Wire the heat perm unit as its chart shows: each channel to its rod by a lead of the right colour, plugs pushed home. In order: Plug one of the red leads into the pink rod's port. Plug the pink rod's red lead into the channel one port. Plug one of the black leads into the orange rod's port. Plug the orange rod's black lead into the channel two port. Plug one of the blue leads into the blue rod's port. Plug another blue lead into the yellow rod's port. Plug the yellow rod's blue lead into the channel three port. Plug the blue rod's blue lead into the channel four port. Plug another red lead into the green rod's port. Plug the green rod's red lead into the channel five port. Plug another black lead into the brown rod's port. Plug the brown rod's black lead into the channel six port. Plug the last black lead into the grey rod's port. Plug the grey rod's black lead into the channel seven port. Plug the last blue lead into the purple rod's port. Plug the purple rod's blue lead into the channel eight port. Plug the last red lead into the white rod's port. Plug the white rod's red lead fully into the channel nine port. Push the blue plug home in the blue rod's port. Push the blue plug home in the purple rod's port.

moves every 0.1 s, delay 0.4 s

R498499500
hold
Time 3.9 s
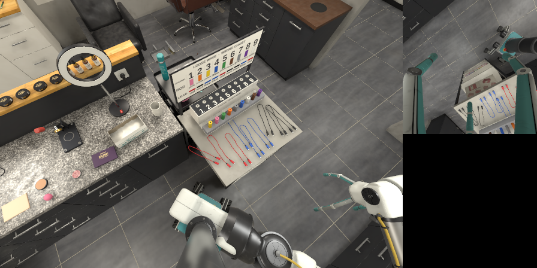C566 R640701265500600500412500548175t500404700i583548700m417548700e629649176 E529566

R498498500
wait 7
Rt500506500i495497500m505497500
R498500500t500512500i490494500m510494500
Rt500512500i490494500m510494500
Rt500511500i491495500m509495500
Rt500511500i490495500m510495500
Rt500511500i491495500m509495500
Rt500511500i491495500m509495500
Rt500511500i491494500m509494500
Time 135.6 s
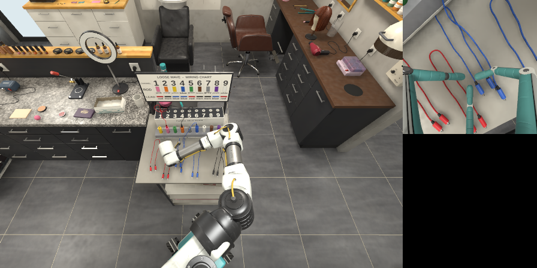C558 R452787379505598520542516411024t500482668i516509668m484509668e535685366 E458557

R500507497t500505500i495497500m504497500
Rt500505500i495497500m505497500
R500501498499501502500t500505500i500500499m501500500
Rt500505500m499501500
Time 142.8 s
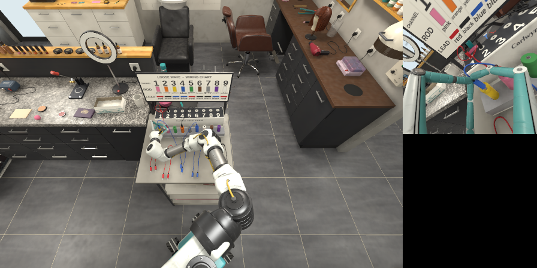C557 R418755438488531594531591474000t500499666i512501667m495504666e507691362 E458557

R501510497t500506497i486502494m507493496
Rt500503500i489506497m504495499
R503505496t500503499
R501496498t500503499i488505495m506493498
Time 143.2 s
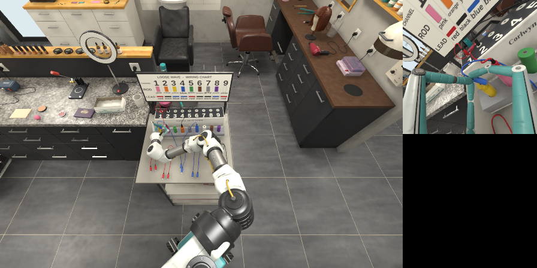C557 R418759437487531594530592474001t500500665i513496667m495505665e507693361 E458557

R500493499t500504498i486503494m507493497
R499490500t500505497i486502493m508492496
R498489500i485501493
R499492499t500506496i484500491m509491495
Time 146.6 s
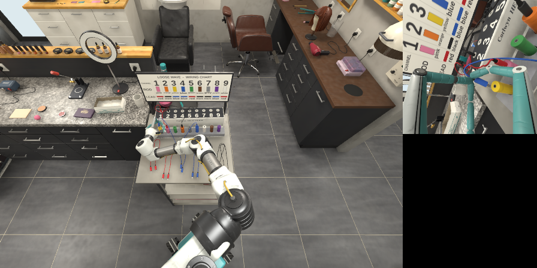C558 R421750441510531595486595471002t500501667i513500670m494506667e497696356 E458557

R498504502
R497505503
R497506504
R498506503
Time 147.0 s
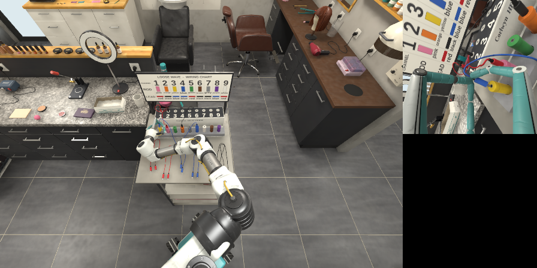C558 R421752440510530595486595471002t500501667i513500670m494506667e497697356 E458557

R499504499
R500502495
R499500492
R499499491
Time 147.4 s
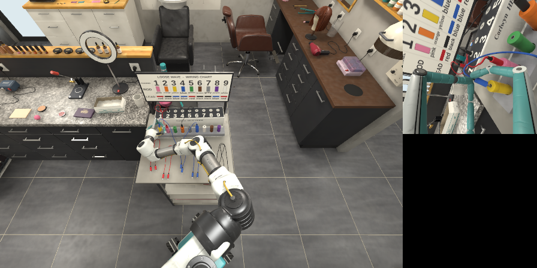C558 R421754441510530595486595471002t500501667i513500670m494506667e495698355 E458557

R499499491499500499500
R499499491
R499500491
R500500490
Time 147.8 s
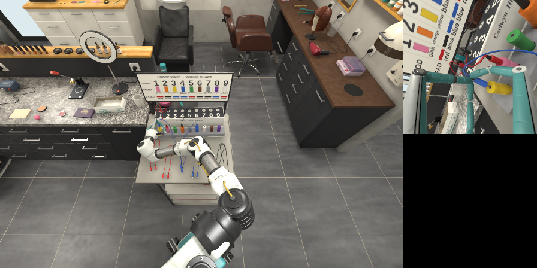C558 R420755442510530595486595471002t500500667i513500670m494505667e495698354 E458557

R500501491500499499500
R500502491
R500506493
R501510495
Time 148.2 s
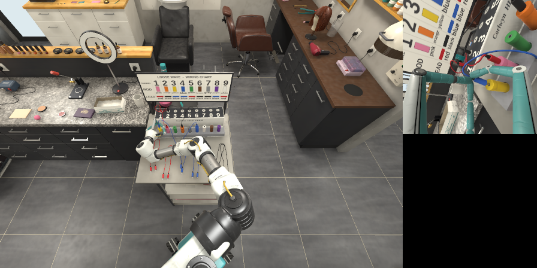C557 R420755440511531594486595470002t500500667i513499670m494505667e495698355 E458557

R501514497
R501516498
R501515498
R501514497
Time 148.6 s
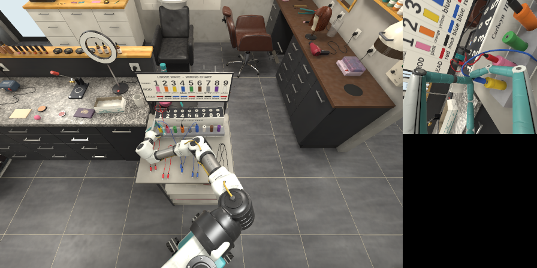C557 R420755438510531595487595470002t500500667i513498670m494505667e496698355 E458557

R501511497t500505498m506495497
R501509496500500500500i487506494m507495496
R501507497t500507497i486506494
R501504499t500507496i485505493m508494495
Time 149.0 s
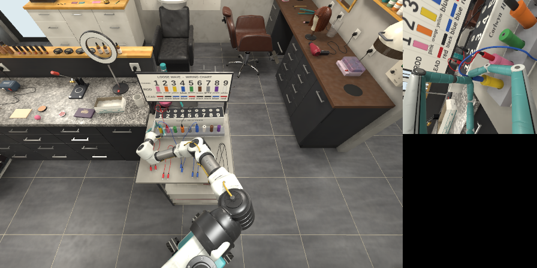C557 R420758438510531594487595470003t500499667i514494669m494505667e495700354 E458557

R501501499
R501498499t500508496i484504493m509493495
Rt500509495i483504492m510493494
hold
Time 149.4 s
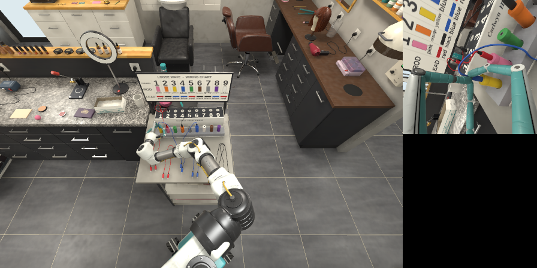C557 R420758438510531595487595471003t500499667i514494669m494504667e494700354 E458557

Rt500509495i482502491m511491494
hold
Rt500509494i480501490m512490493
Ri482498490
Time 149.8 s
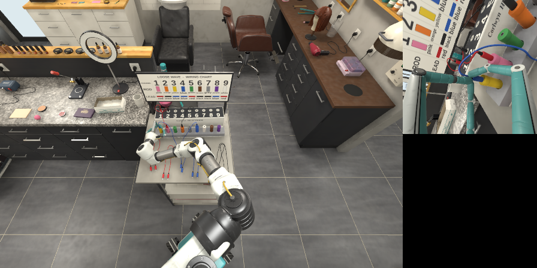C557 R420758437510531594487595470002t500500666i513495669m495505666e495700354 E458557

R500499498t500503496i486501492m507493495
Rt500490500i496506497m497499499
Rt500482502i503511499m490503501
Rt500481503i504513500m489504502
Rt500484503i502512499
Rt500493501i501509500
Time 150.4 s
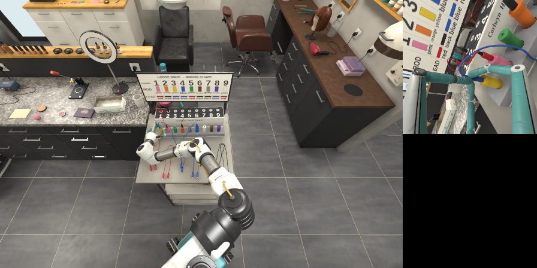C557 R420758437510531594487595470002t500500665i513495668m495506666e495700354 E458557

Rt500501500i499502500
hold
Rt500503500
hold
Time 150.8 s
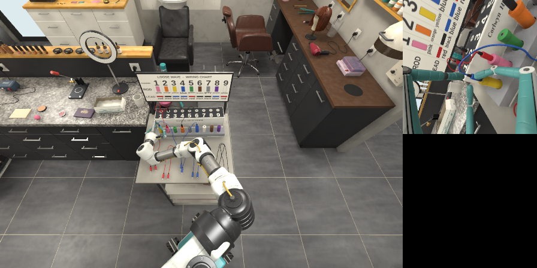C558 R420758437510531594487595470027t500479668i517509667m484509667e495700353 E458557

hold
R500498498
R500498496
R500498493
R499497489
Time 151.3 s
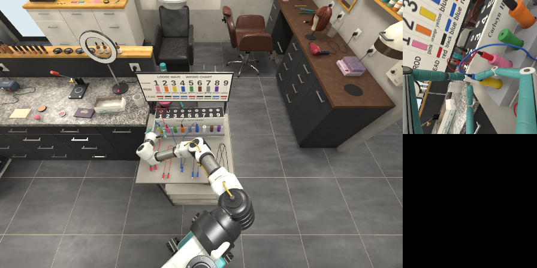C558 R420758437510531595487595470025t500481668i516510667m484509667e495700353 E458557

R499495486
R498492483
R500489481
R504487476497499498500e511492508
R511487471493497496500e521488513
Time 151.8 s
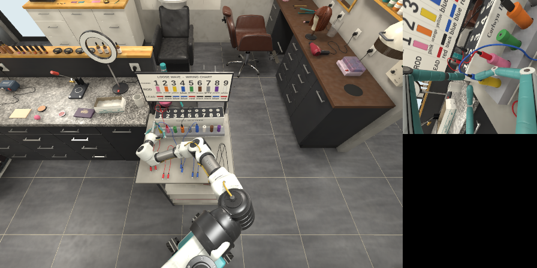C558 R420757435510531595487595470024t500482668i516510667m484509667e496700353 E458557

R520489468487495493500
R527493468483493491500
R531495468480492490500
R532497469480492490500
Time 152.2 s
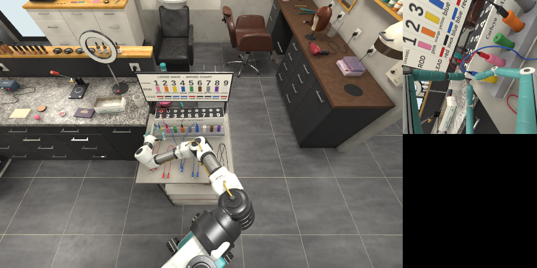C558 R420754428510533594488594469024t500482668i516510667m484509667e498699355 E458557

R532498468480492490500
R533501468480491490500
R534505468480491490500
R535511468479490490500
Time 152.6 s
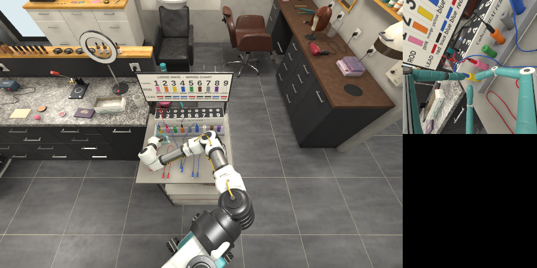C558 R429754417506550587501587450024t500482668i516510667m484509667e510694361 E458557

R536521468480490491500e538490503
R536529467480489492500e538491501
R537537467481489493500
R536541468481489494500
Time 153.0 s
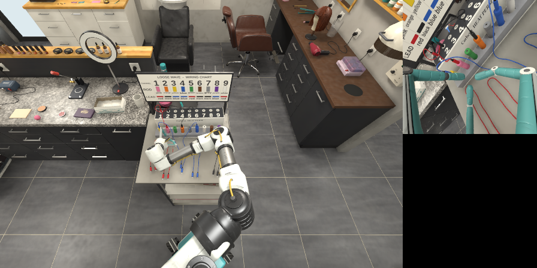C558 R440756406504568573517572433024t500482668i516510667m484509667e524690364 E458557

R533541471483490495500
R528536475485491496500
R519524483490494497500
hold
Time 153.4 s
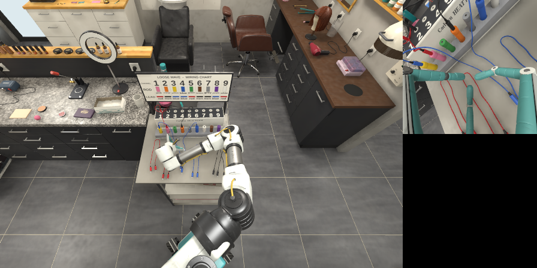C558 R452768394503583556532553421024t500482668i516510667m484509667e537687365 E458557

hold
hold
hold
hold
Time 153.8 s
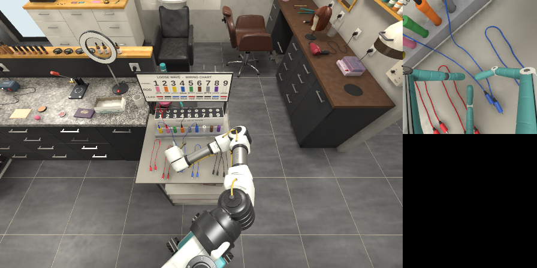C558 R461780386502590543542538418024t500482668i516510667m484509667e546687363 E458557

hold
R500499499
hold
R500499499
R500499499
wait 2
R499505494493499500500
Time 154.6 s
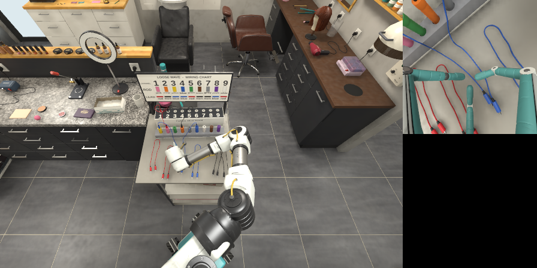C558 R461780385502591542543537418024t500482668i516510667m484509667e546687363 E458557

R499511489486499500500
R499515485481498500500
R499516484479498501500
R499517483479497501500
R499517485480498501500
R499517487483498501500
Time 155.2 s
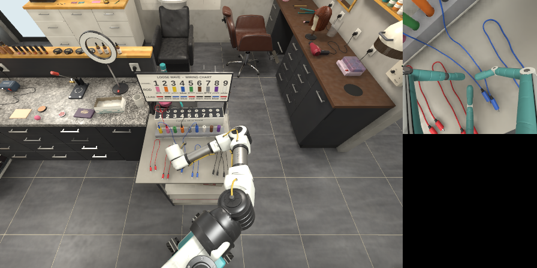C558 R461783383502594533543529415024t500482668i516510667m484509667e546687363 E458557

R499517490488499501500
R500515493492499500500
R501512495
R500507495498500500500
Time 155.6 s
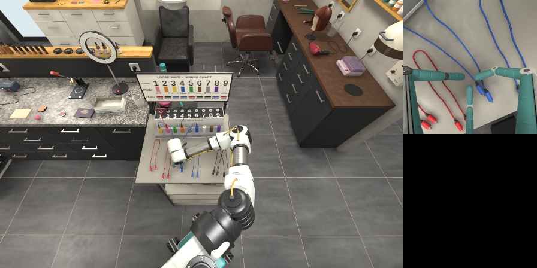C558 R460790376500599510546509411024t500482668i516510667m484509667e546686363 E458557

R500503494t500503500i498498500m502499500
R500500492t500505500i496497501m504498501
R500500491t500505500i496498501m504498500
Rt500505500i496499501m504497500
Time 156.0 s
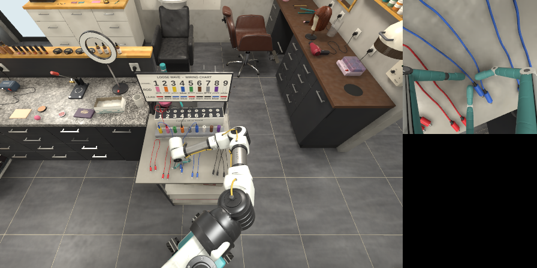C558 R460795374500600501547500412024t500482668i516510667m484509667e545688363 E458557

Rt500505500i496499501m504497500
R499500497t500505500i496499501m504497500
Rt500505500i496499501m504498500
Rt500505500i496499501m505498500
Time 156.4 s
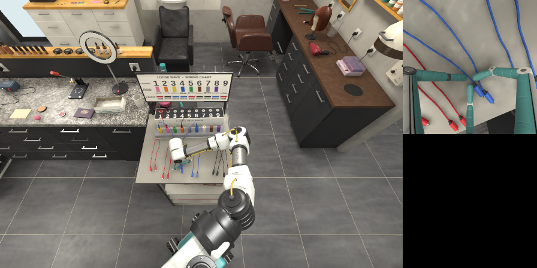C558 R460795372500600500546500411015t500487668i512506667m488507668e545688363 E458557

Rt500505500i496498501m504498500
Rt500506500i501501501m505498500
R500501498t500506499m505497499
Rt500502499m505497499
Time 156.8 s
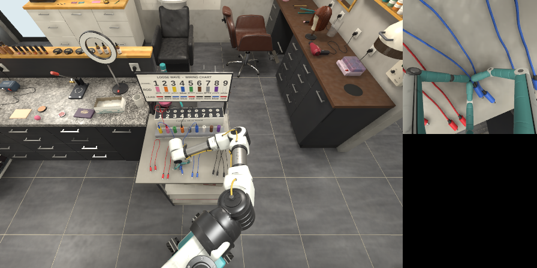C558 R460795371500600500546500411005t500493668i509505667m493504668e545688363 E458557

Rm505496499
Rm505496498
Rt500502499m502498498
Rt500505497i497498498m504496496
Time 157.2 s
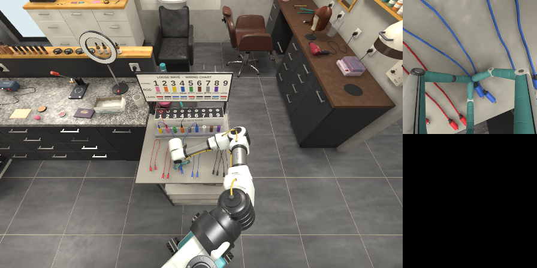C558 R460795372500600500546500411002t500496669i510506667m495504669e545688363 E458557

Rt500503497i497499498m504497496
R501500498t500497498i500500499m498500498
Rt500489500i504503501m491504500
Rt500487500i506504501m489506500
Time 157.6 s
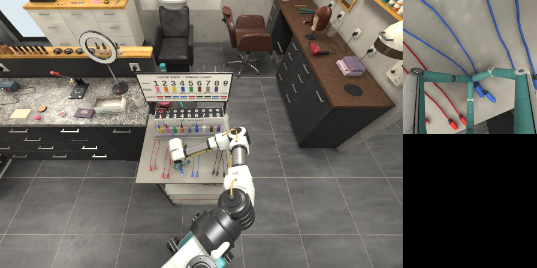C558 R460795371500600500546500411002t500496668i510506667m496503669e545688363 E458557

R500498499t500489501i506504502
R500497499t500496500i506504502
R500495499
R500492499
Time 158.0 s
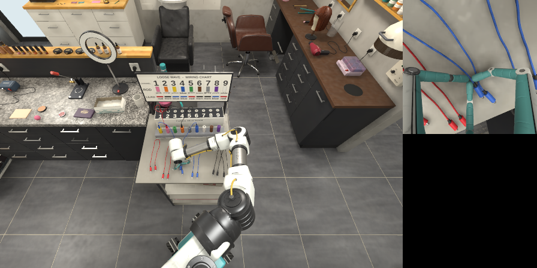C558 R460796371500600500546500411011t500488667i511506666m490505667e545688363 E458557

R500487499i500500501
R500483502i498499500
R500482508
R501484518
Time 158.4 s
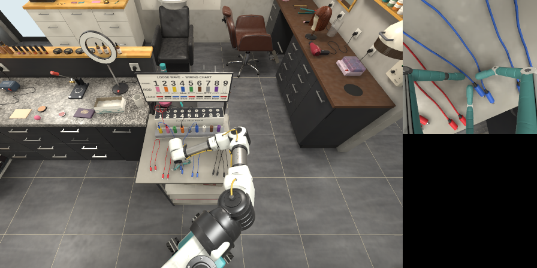C558 R460795371500600500546500411026t500481667i518511668m484509667e545688363 E458557

R502486527
R502487534
R501489531
R501493519
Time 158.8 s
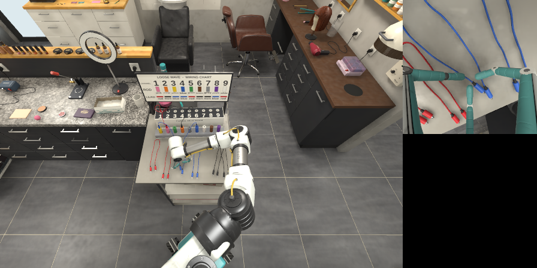C558 R460790373500600500546500411024t500481667i516510668m484509667e546686363 E458557

hold
hold
hold
R500499499
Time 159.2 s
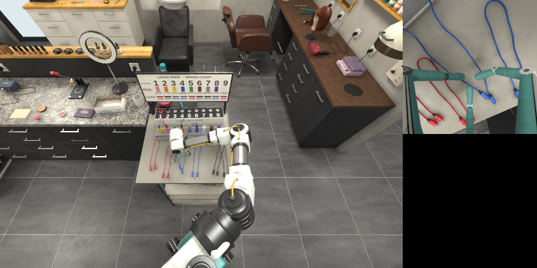C558 R461786384500600500546500411024t500481667i516510668m484509667e546684364 E458557

R499501492500497500500e499498501
R496505478500491500500
R494509464500485500500
R493511456500482500500
R495513460500483500500
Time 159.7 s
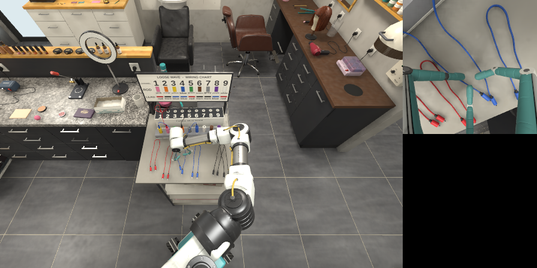C558 R461786385500600500546500411024t500481667i516510668m484509667e546683364 E458557

R496514470500487500500
R498516481500491500500t500505500i495497500m504498500
R499515489500495500500
R499512495t500505500i495497500m504498500
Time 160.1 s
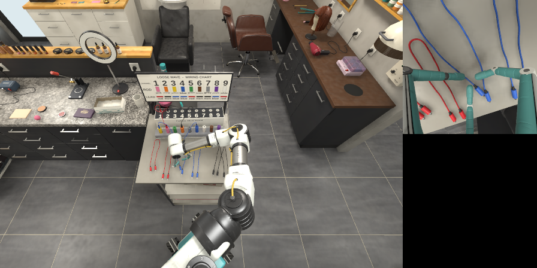C558 R459789374500600500560500420024t500481667i516510668m484509667e545684364 E458557

Rt500505500i495497500m504498500
Rt500505500i499499500m504498500
Rt500505500m499500500
Rt500505500
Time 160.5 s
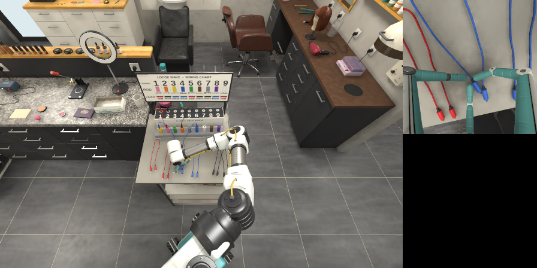C558 R459795368500600500568500427015t500486667i512507668m488507667e544687363 E458557

Rt500505500
Rt500505501m500501500
Rt500504501
Rt500505501
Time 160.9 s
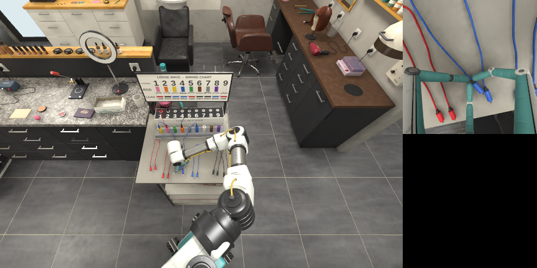C558 R458796368500600500569500427010t500492667i511506668m489506668e543688363 E458557

Rt500501499i498498498m502499499
Rt500503498i494496497m505497498
Rt500505496i491494495m508495496
Rm507496496
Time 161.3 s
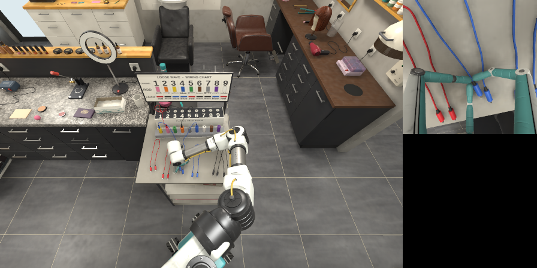C558 R458795368500600500569500427007t500498668i511507668m488507668e543688363 E458557

Rt500506497i492494496m506497497
Rt500506496i492494495
R500489499t500510494i487491492m511494494
R499476501502500500500t500513491i484489489m514492491
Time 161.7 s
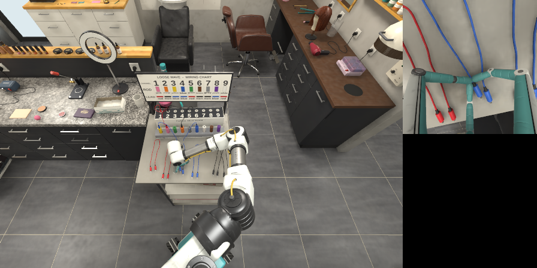C558 R458796368500600500569500427001t500499666i508506667m492504666e543688363 E458557

R495462510507501501500
R491457520513503502500t500511494i487491492m511494493
R487455530518504503500t500508496i491493495m508496496
R485456536521505504500t500505498i494494497m505497498
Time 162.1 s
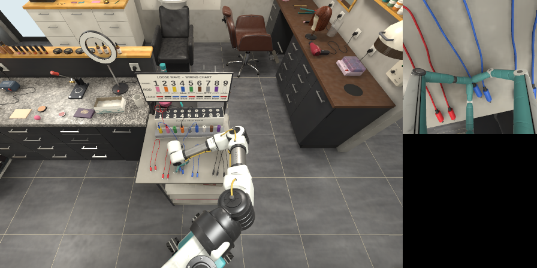C558 R459794368500600500569500427000t500500666i507506666m493504666e543688363 E458557

R483455540522506504500
R483456541523506505500t500506497i493494496
R483455542523506505500e493490504
R485455542522505504500t500507496i492494495m507497496
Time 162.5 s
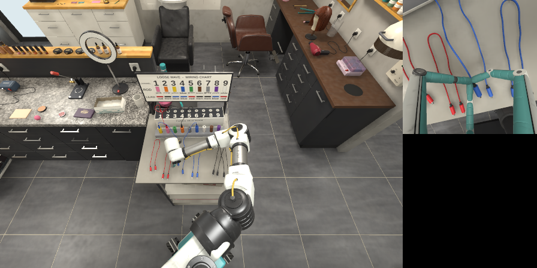C558 R455780376497599515566513426000t500500666i507506667m493504666e545684364 E458557

R486454544521505504500
R487454544519504504500t500506496m506497496
R488455546517504504500
R489456547516503504500
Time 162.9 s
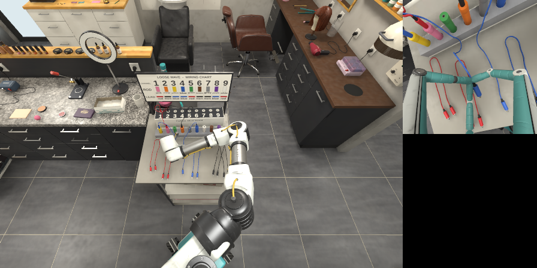C558 R449765393494591540559536428000t500500667i507506667m493504666e543681365 E458557

R491460550516503505500
R492465553516503505500
R494474557516503505500
R496483560515502505500
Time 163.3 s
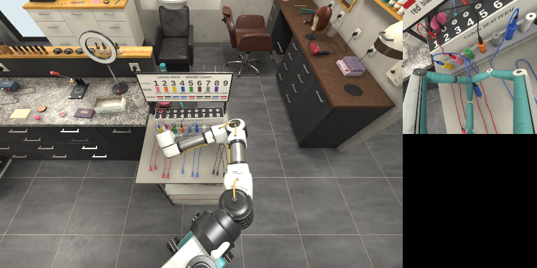C558 R445749410493580559554553435000t500500667i507506667m493504666e541678367 E458557

R498493562515502504500m507496496
R500499562514502504500t500508495i490493494m508495495
R500502562514502504500t500509494i488492492m510494494
R501504562514501505500t500511493i487491491m512493493
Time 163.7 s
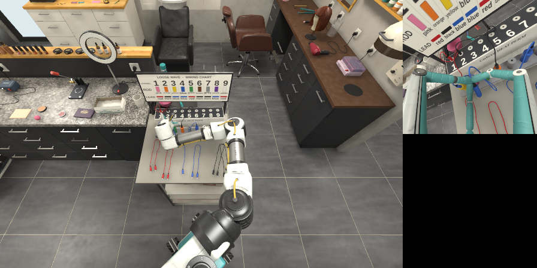C558 R442738430491568573548567444000t500500667i507506667m493504666e539676368 E458557

R502507561513501505500t500512492i485490490m513492491e484512498
R504509560513501505500t500513491i484489489m515492490e479513498
R506513551510501504500
R510519539507500502500
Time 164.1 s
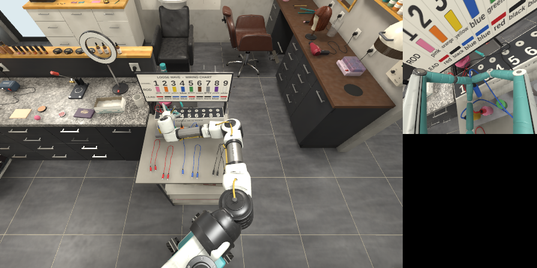C558 R442736452491555583544577454000t500501666i507506667m493504666e535678367 E458557

R512522525504500501500
R513520514
R509513507
hold
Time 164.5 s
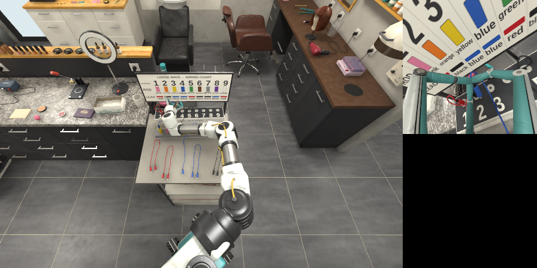C558 R443740473490543590539585464000t500501666i506506667m493504666e529682366 E458557

hold
hold
hold
hold
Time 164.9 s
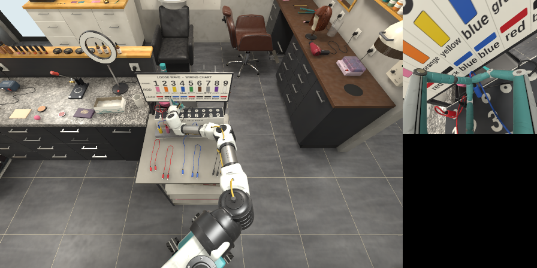C558 R447746479490541591539586466000t500501666i506506667m493504666e526686365 E458557

R500498497
hold
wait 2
R502499498
R504501498
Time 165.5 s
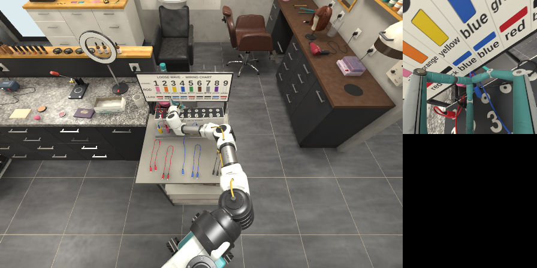C558 R447747479489541591539586466000t500501666i506506667m493504666e526687365 E458557

R506503498
R506504498
R503504499
R501504500
R498505501
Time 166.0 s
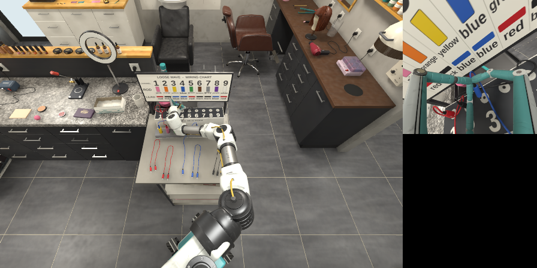C558 R448747478489541591539586466000t500501666i506506667m493504666e527687365 E458557

R497506501
R497507501
R497506500
R498502498500500501500
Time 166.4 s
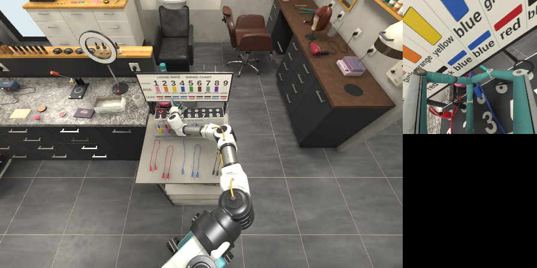C558 R449749479489541591539586466000t500501666i506506667m493504666e527687365 E458557

R497500494500501502500
R496498492500501503500
R495498491500501503500
R495498491500501503500
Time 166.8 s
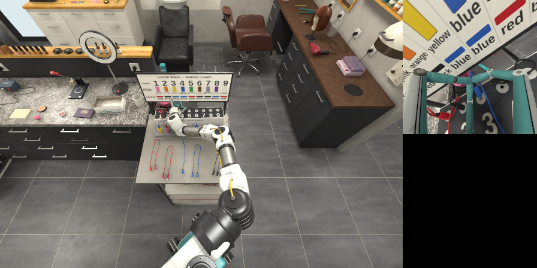C558 R448751480490541591539586466000t500501666i506506667m493504666e525689364 E458557

R496498491500501503500
R496499490500501503500
R496499490500501503500
R497500491
